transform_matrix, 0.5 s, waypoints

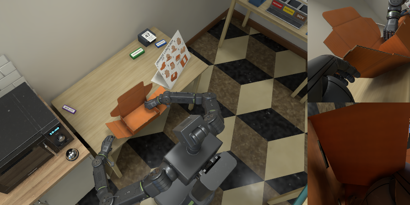R 577 -165 802, 66 -2 -75, 3 100 -1, 0, tips 16 33 102, 14 42 105, 4 39 104, -11 39 102, -24 40 91. L 523 223 840, 30 -50 -81, -42 69 -59, 70, tips 12 2 104, 17 -80 106, 3 -80 105, -11 -81 102, -23 -80 90. Base. Camera -106 399 2437, 36 -33 -87, -70 -71 -2
right matrix: -0.751 0.026 0.660 0.577 0.015 1.000 -0.023 -0.165 -0.660 -0.008 -0.751 0.802; gripper: 0.000; thumb: 0.016 0.033 0.102; index: 0.014 0.042 0.105; middle: 0.004 0.039 0.104; ring: -0.011 0.039 0.102; little: -0.024 0.040 0.091
left matrix: -0.855 -0.421 0.301 0.523 -0.518 0.691 -0.504 0.223 0.004 -0.588 -0.809 0.840; gripper: 0.070; thumb: 0.012 0.002 0.104; index: 0.017 -0.080 0.106; middle: 0.003 -0.080 0.105; ring: -0.011 -0.081 0.102; little: -0.023 -0.080 0.090
base: 0.000 0.000 0.000

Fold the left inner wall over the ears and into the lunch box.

right matrix: -0.716 0.020 0.698 0.578 0.016 1.000 -0.013 -0.165 -0.698 0.002 -0.716 0.793; thumb: 0.015 0.045 0.097; index: 0.016 0.031 0.100; middle: 0.004 0.035 0.102; ring: -0.011 0.038 0.102; little: -0.023 0.040 0.091
left matrix: -0.855 -0.422 0.301 0.523 -0.518 0.691 -0.504 0.222 0.005 -0.587 -0.810 0.840; index: 0.017 -0.081 0.105; little: -0.023 -0.082 0.090
